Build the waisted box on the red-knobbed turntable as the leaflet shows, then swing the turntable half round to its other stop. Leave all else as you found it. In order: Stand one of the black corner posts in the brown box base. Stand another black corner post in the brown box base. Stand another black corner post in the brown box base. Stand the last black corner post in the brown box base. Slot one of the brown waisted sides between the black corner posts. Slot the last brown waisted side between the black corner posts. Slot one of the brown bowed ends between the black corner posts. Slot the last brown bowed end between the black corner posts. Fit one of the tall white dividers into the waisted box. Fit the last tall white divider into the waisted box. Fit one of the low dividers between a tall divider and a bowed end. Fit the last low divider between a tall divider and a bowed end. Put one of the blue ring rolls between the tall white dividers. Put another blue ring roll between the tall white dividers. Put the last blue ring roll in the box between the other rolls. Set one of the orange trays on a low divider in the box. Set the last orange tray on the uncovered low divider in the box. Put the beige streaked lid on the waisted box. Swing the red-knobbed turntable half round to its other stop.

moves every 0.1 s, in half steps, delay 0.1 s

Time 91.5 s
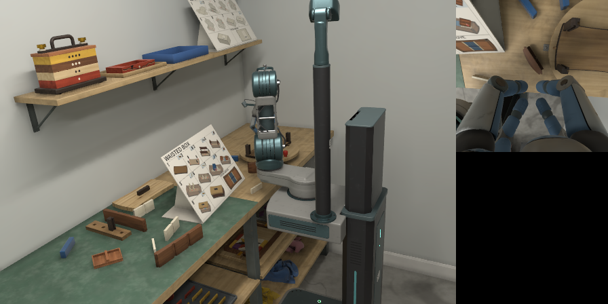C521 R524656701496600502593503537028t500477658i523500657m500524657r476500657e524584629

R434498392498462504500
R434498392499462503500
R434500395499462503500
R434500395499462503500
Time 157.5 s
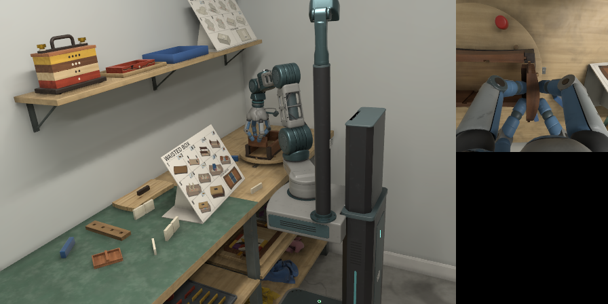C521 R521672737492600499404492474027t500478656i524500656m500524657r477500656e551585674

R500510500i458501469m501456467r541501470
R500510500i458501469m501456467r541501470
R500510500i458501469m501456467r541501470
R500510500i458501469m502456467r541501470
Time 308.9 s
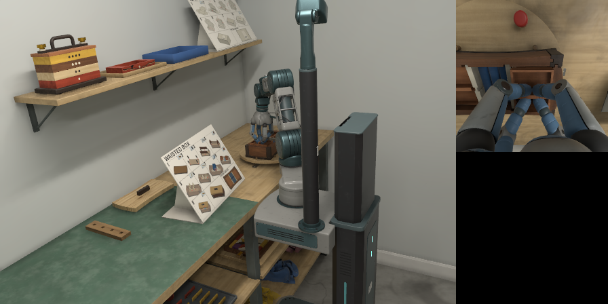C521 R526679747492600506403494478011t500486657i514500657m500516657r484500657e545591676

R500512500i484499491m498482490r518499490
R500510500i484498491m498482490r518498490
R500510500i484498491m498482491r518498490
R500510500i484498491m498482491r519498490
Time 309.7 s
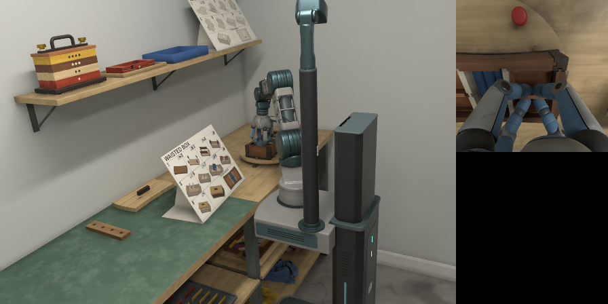C521 R526683747492600506403494478011t500486657i514500657m500516657r484500657e545592677

Ri484498491m498482490r519498490
R500502500i484498491m498482490r519498489
Ri484498491m498482490r519498489
Ri484498491m498482490r519498489
Rt500505498i492499496m499491496r510499496
Rt500501500i499500500m500501500r500500501
Rt500498500i502500500m500502500r498500500
Rt500496500i504500500m500504500r496500500
Rt500492500i507500500m500506500r494500499
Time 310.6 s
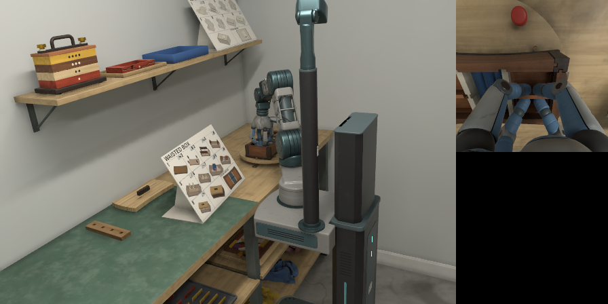C521 R526684747492600506403494478016t500484657i516500657m500519658r481500658e545592677

Rt500491500i509500500m500506499r494500499
Rt500492501i509500501m500503500r497500500
Rt500494501i508500501m500501500r499500500
R500488500i504500501m500499500r501500500
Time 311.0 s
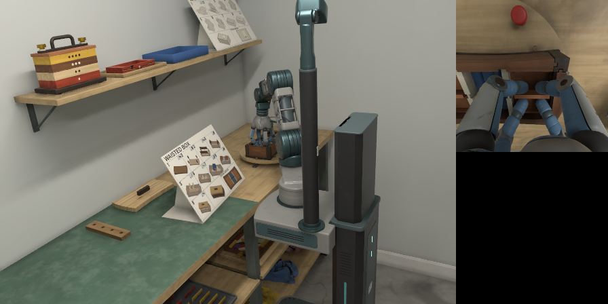C521 R526684747492600506403494478029t500476657i523500656m500524658r476500658e545592677

R500466500t500502499i495500499m500493497r507500497
R479450492i494500499m500494498r506500498
R444454478t500501500i499500500m500500499r500500499
R407468470t500495501i507500501m500508501r492500501
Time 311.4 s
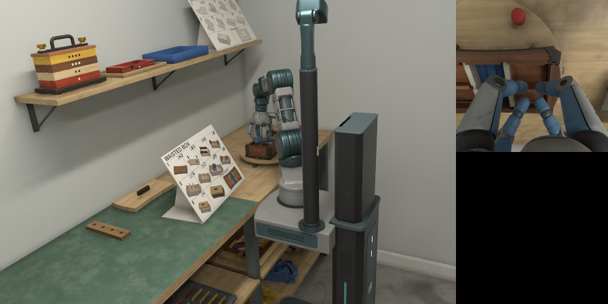C521 R521675745492600506403494478023t500477656i520500656m500519656r481500656e543590674

R384482468499500498500t500493502i509500502m500510502r490500502
R376492473t500495501
R374498481499500498500
R374506493i501500500
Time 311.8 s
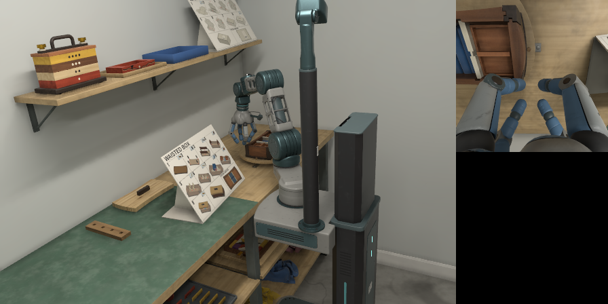C521 R496673739494600505403495478039t500471658i529500658m500528658r472500657e530590672

R373512503m500501500
R371516508
R374520512502500499500
R373520507
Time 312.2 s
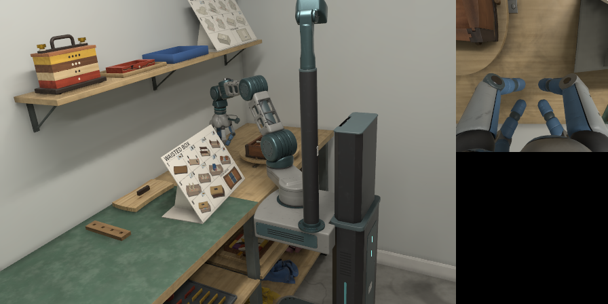C521 R469676741495600505402496478040t500471658i529500658m500529658r471500658e512598678

R374520497
R376518482
R380514465
R387510445500500500500
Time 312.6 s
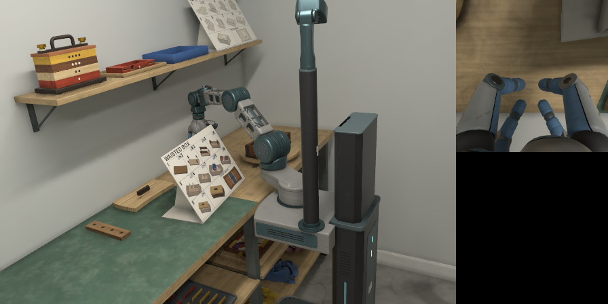C521 R443680737495600505402496479040t500471658i529500658m500529658r471500658e494609680

R395508428
R406504415
R416502404
R423500397e464492449
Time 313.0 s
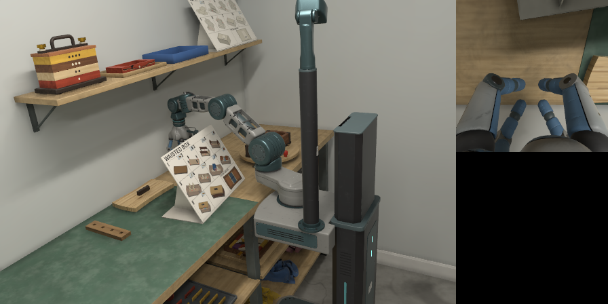C521 R422681720495600505402496479040t500471658i529500658m500529658r471500658e481611671

R425500396e464496449
R428500397e459498448
R426500395e455502445
R425500393e454510444
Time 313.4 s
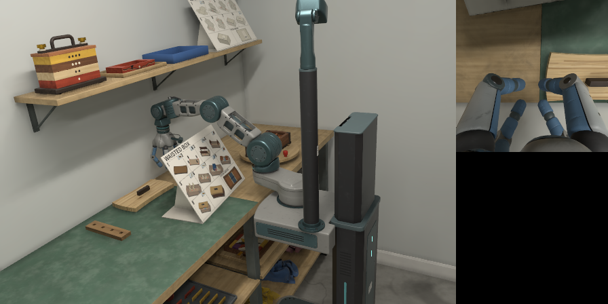C521 R404681695495600505402496479040t500471658i529500658m500529658r471500658e473611660

R426500395e451516443
R430500400e450520444
R436500410e451524446
R449500428e457524453
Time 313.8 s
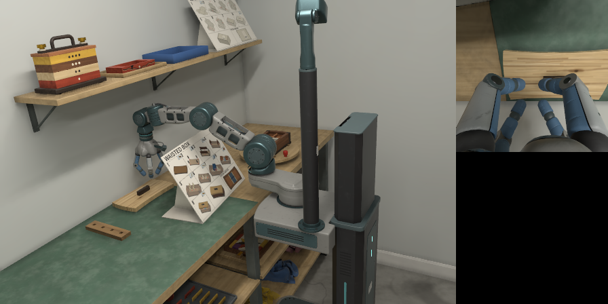C521 R391681677495600505402496478040t500471658i529500658m500529658r471500658e462615648

R463500447e469520465
R478500469e482512478
R492500486e493506493
hold
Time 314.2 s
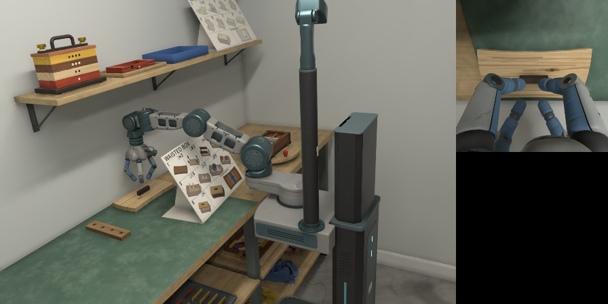C521 R386681669495600505402496479040t500471658i529500658m500529658r471500658e457618643

R501500502
hold
R500504500
R502522499500498500500
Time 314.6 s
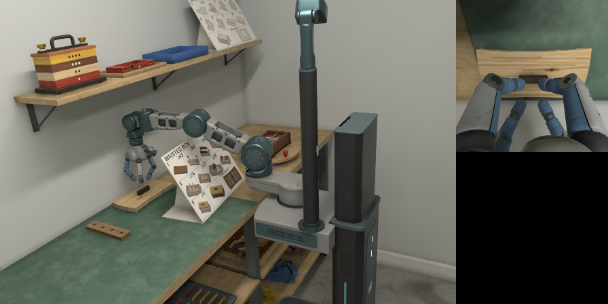C521 R386681669495600505402496478040t500471658i529500658m500529658r471500658e458618643

R502542496
R501552497
R502550499
R502544499
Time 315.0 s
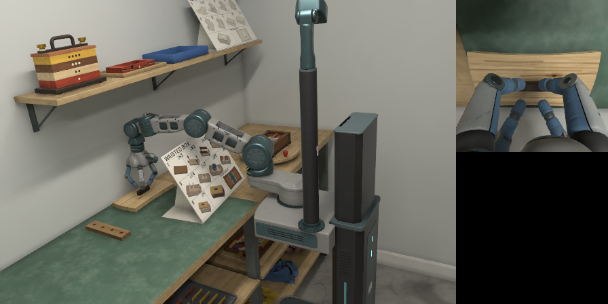C521 R386691668495600505403497478040t500471658i529500658m500529658r471500658e458619644

R500534500t500505500i495500500m500495500r505500500
R500520500
Rt500506500i495500500m500495500r505500500
Rt500505500i495500500m500495500r505500500
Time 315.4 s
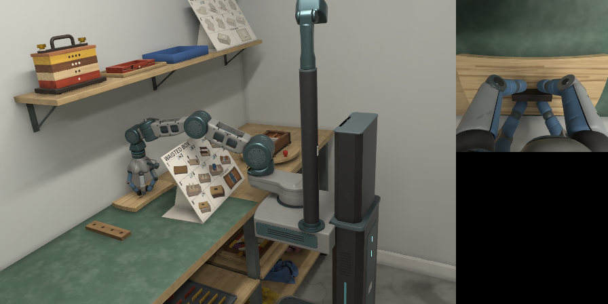C521 R387696668495600505403496478029t500477658i524500657m500525658r476500658e458620645

Rt500505500i496500500m500495500r503500500
Rt500505500i496500501m500499500r500500499
R500504500t500505500i496500500
Rt500500499i495500500
Rt500511494i484500491m500480490r520500491
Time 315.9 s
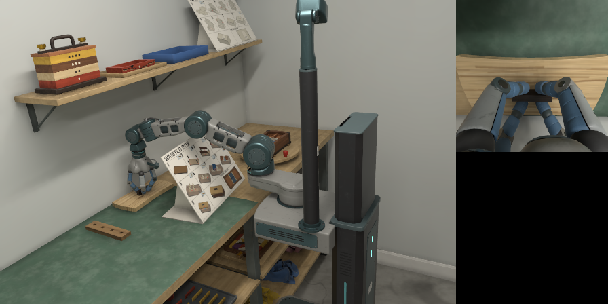C521 R387695669495600505403496478024t500481658i519500658m500524658r475500658e458620645

Rt500522487i469500479m500463477r536500479
R500502500t500529480i460500467m500454464r546500466
R500494500t500528481m500455465r544500467
R504484502500498500500t500527482i461500469m500456466
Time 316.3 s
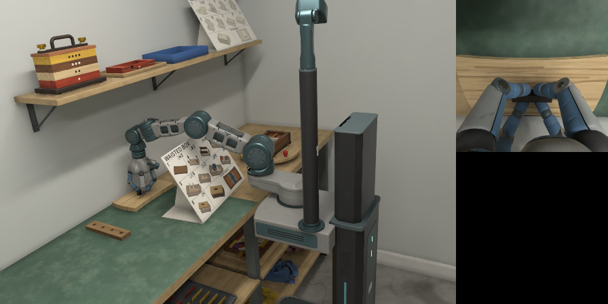C521 R387696669495600505403496478017t500484655i516500656m500521657r479500656e458620645

R521470520500496500500t500524485i465500473m500459471r539500472
R546462540500496500500t500526482i461500469m500456466r543500468
R567458564498494501500
R580464578498494501500
